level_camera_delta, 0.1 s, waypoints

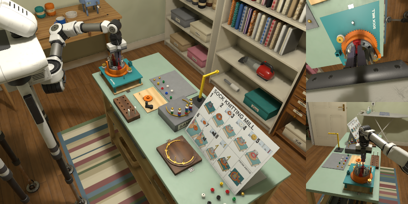R -219 901 1321, 0 100 0, -86 0 -51, 5. Base. Camera 1083, 0 69 72, 100 0 0

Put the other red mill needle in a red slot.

R500522500500500500495
